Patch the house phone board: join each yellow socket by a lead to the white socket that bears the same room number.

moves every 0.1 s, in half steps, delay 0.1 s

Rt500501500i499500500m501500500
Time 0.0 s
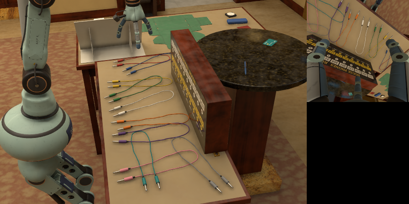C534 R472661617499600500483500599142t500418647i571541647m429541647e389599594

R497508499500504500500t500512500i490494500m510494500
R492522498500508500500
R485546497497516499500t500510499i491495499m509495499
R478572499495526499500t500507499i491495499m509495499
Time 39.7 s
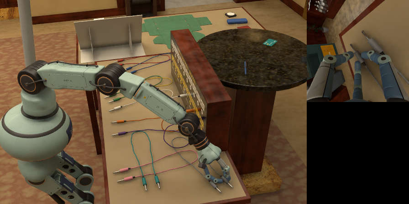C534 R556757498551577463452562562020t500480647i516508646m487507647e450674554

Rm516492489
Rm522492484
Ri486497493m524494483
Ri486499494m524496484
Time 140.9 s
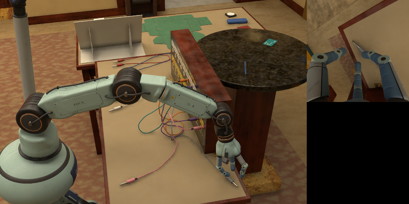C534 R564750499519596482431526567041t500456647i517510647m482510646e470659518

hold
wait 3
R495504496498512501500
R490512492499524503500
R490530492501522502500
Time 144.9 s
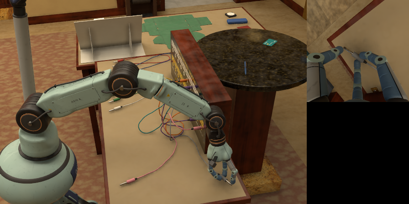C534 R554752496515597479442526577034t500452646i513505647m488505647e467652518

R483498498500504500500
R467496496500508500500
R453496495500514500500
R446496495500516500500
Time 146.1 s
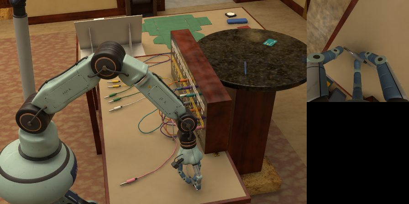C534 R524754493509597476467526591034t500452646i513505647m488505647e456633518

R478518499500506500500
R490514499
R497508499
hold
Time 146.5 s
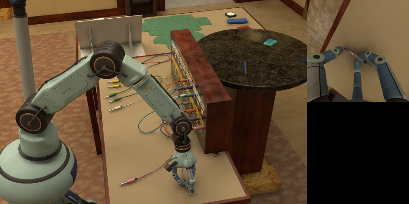C534 R519757493508597475471526592034t500452646i513505647m488505647e456632518

R500502500
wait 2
Rt500512501i499501500m501501500
R500500500
Rt500512500
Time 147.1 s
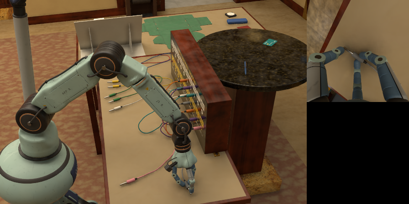C534 R519757493508597476471526592031t500458647i513505647m488505647e456632518

R501496502t500513500
R501484509495502499500t500513499
R499474519484504496500t500513499
R498474545467508491500t500512500
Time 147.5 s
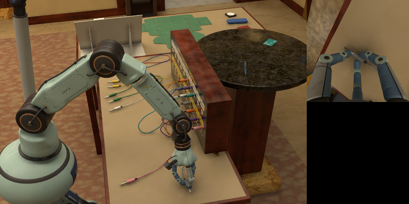C534 R519755494508596473472529592021t500474647i514506647m487505647e455631518

R501480564453512488500t500506497i487494493m514494493
R504488567451512487500t500512493i475487484m525487484
R505496555456510489500t500511492i474487482m526487481
R504500535472506491500t500506496i480492487m520493486
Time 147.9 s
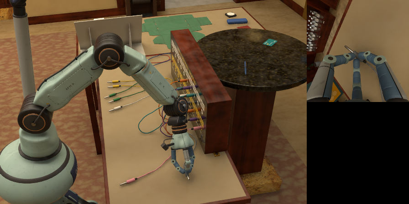C534 R519751505512581443482558579007t500487642i511501645m490498645e455632532

R501500518485504495500t500499500i482495489m519498489
Rt500498501i482496490m518499490
R500500500498500501500t500501500i480495488m520498488
R500500500t500503499i478493486m522497486
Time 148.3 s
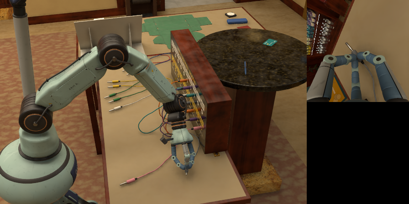C534 R520750508513574435486567573007t500487641i510500645m490496644e457636539

Rm523496486
Rm522498487
Rt500502499i480493487
Rt500501499i481493488m521499488
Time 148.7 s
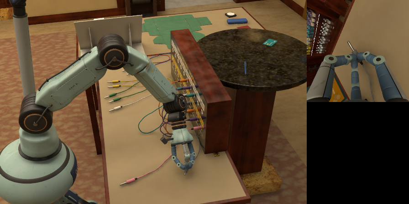C534 R520750508513574434485567573006t500488641i509501645m490495644e457636539

Rt500501500i482494489m520499489
R500498500500502500500
R494490497502508499500t500502499i481493487m521499488
R484480493504516500500i481493488
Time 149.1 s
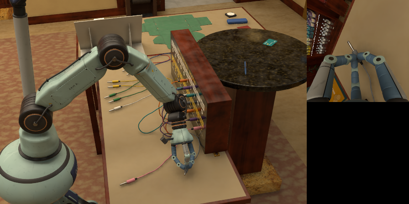C534 R520750508512575434486567573006t500488641i509501645m490495644e457636539

R470470485508534502500t500501500i482494489m520499490
R458462480513550502500i483494489
R449458476515564498500
R443456473517572497500t500500499i483494490m519500490
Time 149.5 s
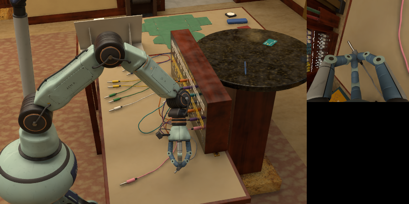C534 R512743505494579439508561579006t500488641i509501645m490495645e455632536

R442458472516576495500t500499500i485495491m517501491
R443460471515578494500t500498501i486496492m516502492
R448462470514578492500t500500501i484495490m518501490
R450462469511578491500t500505498i489495491m514500490
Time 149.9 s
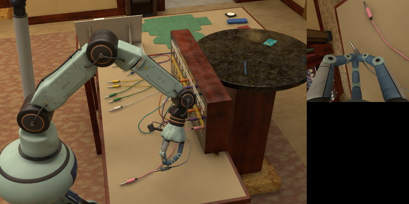C534 R499735500469586459553551567001t500486642i504501642m493497643e451626527

R453466472509576492500t500506498m514500491
R469478483506550494500t500495505i510507505m493511504
Rt500495505
Rt500496504
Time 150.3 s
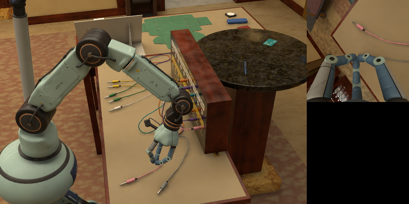C534 R491729496461590480580544541005t500486644i507504644m491502644e446621519

R501500502500500500500
Rt500501501 B500501500
B500505500
Ri501500500 B500509500
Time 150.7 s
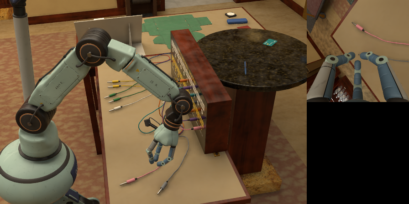C534 R491729496461590480580544540015t500484647i513508647m486507646e446621519

B500514500
B500518500
B500522500
B500526500
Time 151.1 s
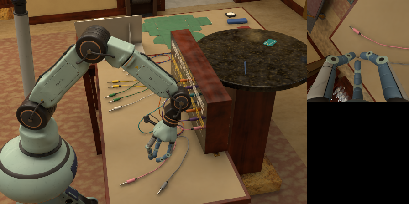C534 R490729503461590480580544540016t500484647i514508647m486507646e445621525

B500529501
B500531501
B501534500
B501536500
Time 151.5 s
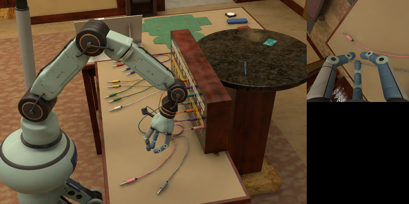C534 R488729516461590480580544541016t500484647i514508647m486507646e443621537

B500537500
B500538501
B500537501
B500538500
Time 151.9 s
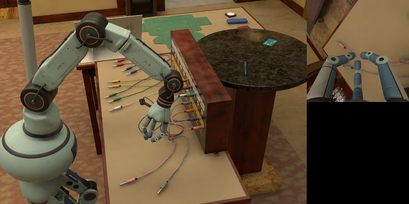C534 R485729532461590480580544541016t500484647i514508647m486507646e440621553

B500537500
B500535500
B500533500
B500532500
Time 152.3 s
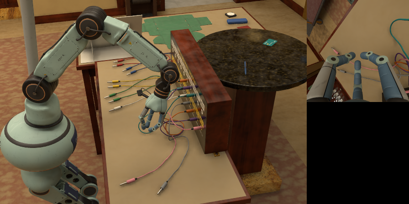C534 R482729547461590480580544541016t500484647i514508647m486507646e437621568

B501529501
R500500500 B501525501
B500522500
B500518500
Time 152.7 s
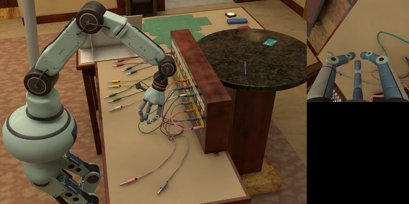C534 R480729560461590479580544541016t500484647i514508647m486507646e435621581

B500514500
B500510500
B500506500
hold
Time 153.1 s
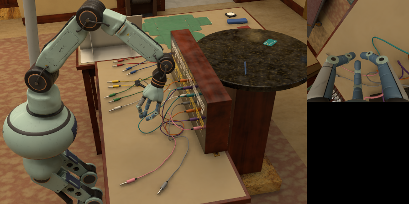C534 R479729565461590479580544541016t500484647i514508647m486507646e434621587

hold
hold
hold
hold
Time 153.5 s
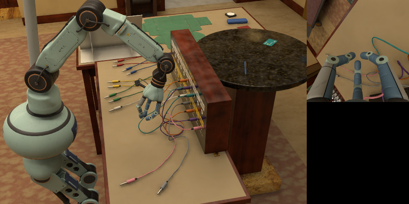C534 R479729565461590480580544541016t500484647i514508647m486507646e434621588

R504500495500510500500
R509500488500522500500
R515502478500540500500
R519502468500556500500
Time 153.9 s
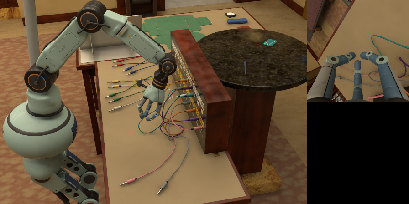C534 R481729563459590484584544531016t500484647i514508647m486507646e435622586

R523502461500568500500
R526502457500576500500
R527502459502578499500
R525502460502578499500
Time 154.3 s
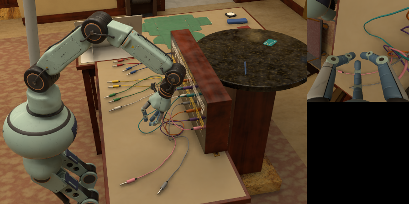C534 R486729556456590507588544485016t500484647i514508647m486507646e440630577

R524502458500578500500
R524502458500578500500
R527502459502578499500
R525504460502578499500
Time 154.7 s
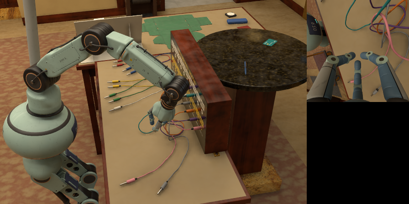C534 R492729548467589530565545438016t500484647i514508647m486507646e442636565

R525502460502578499500
R525502460500580500500
R525502460499578498500
R526502462501578497500
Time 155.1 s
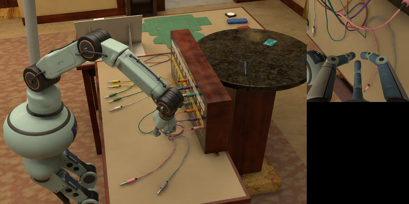C534 R498730539489589544519545413016t500484647i514508647m486507646e439638557

R526502462502578499500
R526502462500578500500
R527502463499578498500
R528502465499580498500
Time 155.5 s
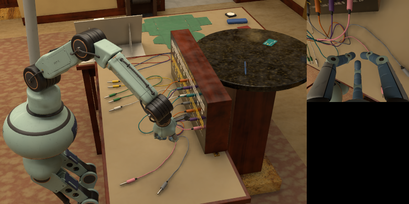C534 R505731531515589543468545417016t500484647i514508647m486507646e435635553

R528504465499580498500
R528504465499578498500
R531508466501578497500
R534510466501578497500
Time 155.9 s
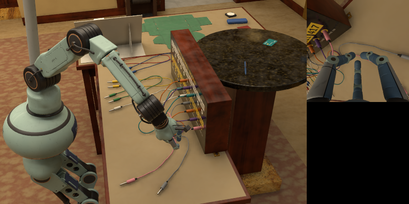C534 R511732523537589527427546449016t500484647i514508647m486507646e431630554

R535514465500578500500
R536518467500576500500
R539526468499570498500
R539534472497560499500
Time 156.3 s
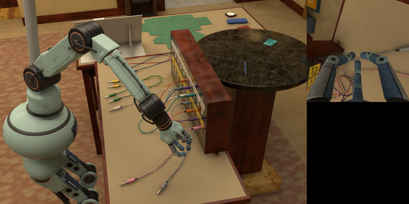C534 R519735514546589503411546497016t500484647i514508647m486507646e433630556

R534538478497544499500
R527536487499526498500
R517526493500512500500
R508514498
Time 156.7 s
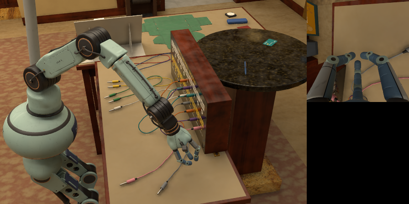C534 R526743510545589489414546522016t500484647i514508647m486507647e438636557

hold
R501502502
hold
hold
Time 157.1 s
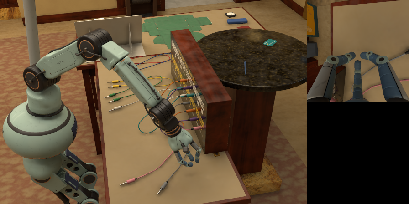C534 R526744510545589489414546523016t500484647i514508647m486507647e439638557

hold
R491488496
R479474492
R455462482
R434454474
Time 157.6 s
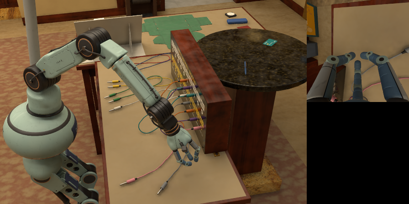C534 R524741509545589489414546522016t500484647i514508647m486507647e438635557

R415450466500500500500
R404448463
R401450461500500500500
R401452461
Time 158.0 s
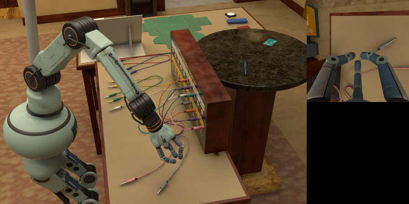C534 R507730502545588488415547522016t500484647i514508647m486507646e426624557

R399452462500500500500
R401450461
R404454463
R413458465
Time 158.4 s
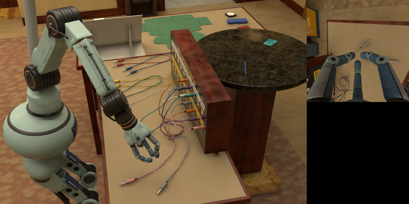C534 R485720494546588488415548522016t500484647i514508647m486507646e413614558

R431468473
R451478480498500501500
R470488488
R487494494
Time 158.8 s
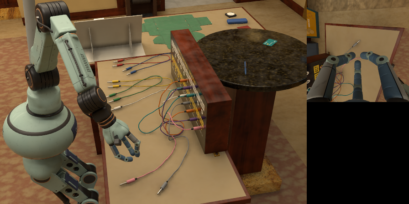C534 R470712488547588488415548522016t500484647i514508647m486507647e405609559

R496498498
hold
hold
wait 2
R503502501501490502500
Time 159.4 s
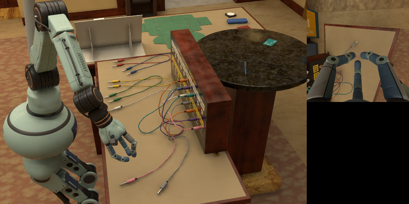C534 R468711487546588488415548522016t500484647i514508647m486507647e404609559

R508502502502476503500
R513506502501458506500
R518508503501442509500
R524510505499430510500
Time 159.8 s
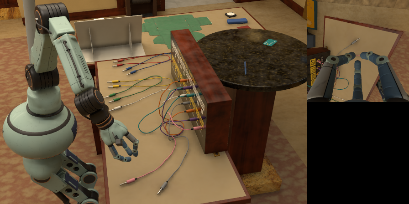C534 R470712488545589497411545507016t500484647i514508647m486507647e405611555

R527512507497422511500
R529512506495418512500
R529512506494418510500
R528514509493418509500
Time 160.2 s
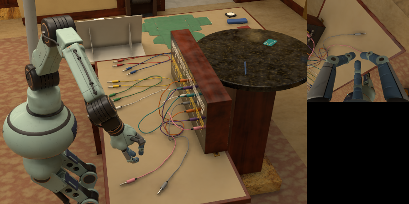C534 R475714489533593517418538456016t500484647i514508647m486507647e412620546

R528514509492418507500
R528514509494418506500
R529516511493416504500
R529516511492418502500
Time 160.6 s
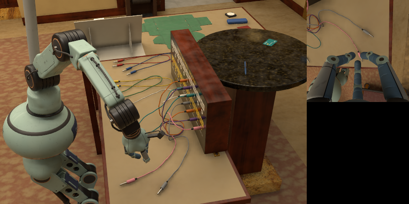C534 R480717492514595528458531415016t500484647i514508647m486507647e421631540

R529516511494418501500
R529516511493416500500
R528516512495418499500
R528516512495418499500
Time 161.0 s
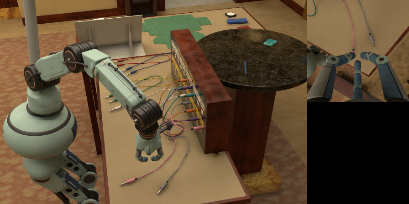C534 R486721494496597525516526405016t500484647i514508647m486507647e430641540

R528518512496416498500
R528520512497416499500
R528522512497416499500
R528520512499418498500
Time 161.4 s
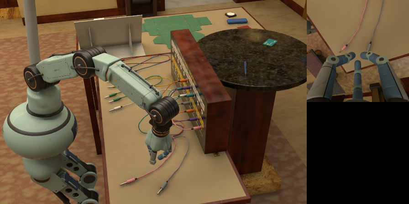C534 R492725496484597516569523432016t500484647i514508647m486507647e437648542

R525520511500416500500
R525522511498418501500
R528526512498416501500
R525528511500416500500
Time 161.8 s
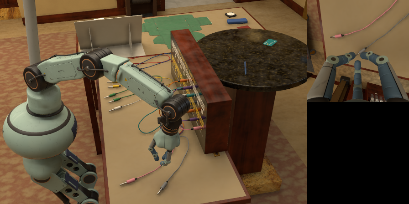C534 R497729498478597504596522484016t500484647i514508647m486507647e442651546

R524530509501416502500
R523532507499418503500
R522538506497420502500
R518544503497424502500
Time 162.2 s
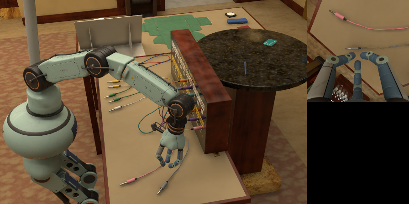C534 R502736499479597490587523543016t500484647i514508647m486507647e445651551

R513546499497432502500
R509548495498450501500
R502544492498470501500
R499530494498486501500
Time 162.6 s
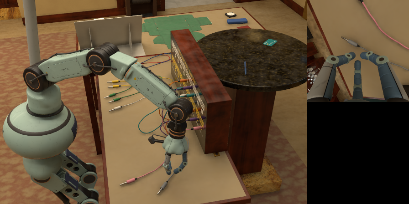C534 R505746499485597480556525579016t500484647i514508647m486507647e446651553

R498516497
hold
R499502498
hold
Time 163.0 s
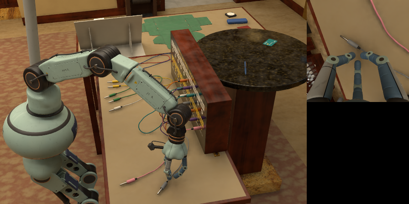C534 R505750498486597478551526582016t500484647i514508647m486507647e447653553

hold
hold
R497500502491492505500
R492500502478484510500
R489500504468478516500
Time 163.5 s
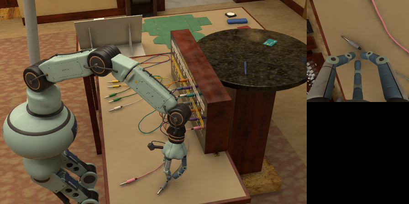C534 R504751498485595473547531583016t500484647i514508647m486507647e447652554

R487502505460474519500
R487504505455472517500
R487508505457474514500
R491526505473482509500
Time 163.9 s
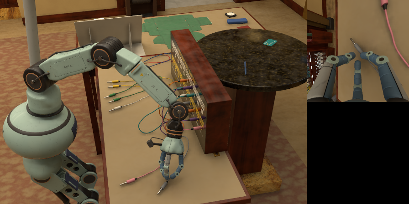C534 R501751498482581444526559576016t500484647i514508647m486507647e449649562

R497544502489492504500
R499538498497498502500
R502522499
hold
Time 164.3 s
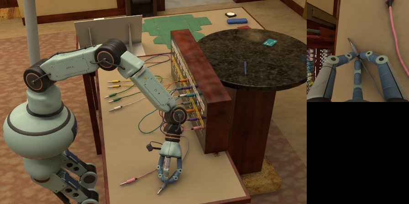C534 R501757498483575436520567572014t500484647i514506646m487506646e451653565

R500506500i500503501m499503501
Ri500504501
Ri500505501
Ri490497498m511496497
Ri479492489m520491489
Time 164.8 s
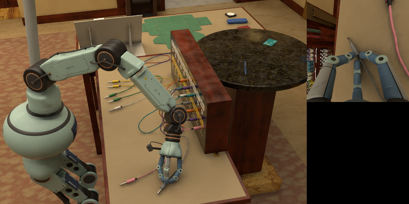C534 R501757498483575436520567572014t500484647i514505646m487505646e452653565

Ri482493491m517492491
Rt500501499i484495491m514494491
Rt500503499i485497492m514497493
hold
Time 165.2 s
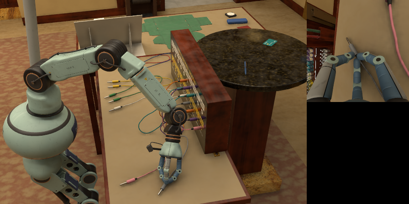C534 R501758498483575436520567572007t500482648i508501644m493501644e452653565

Rm513497493
hold
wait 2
Rt500502499i506508503m492508503
Ri507510503m491509503
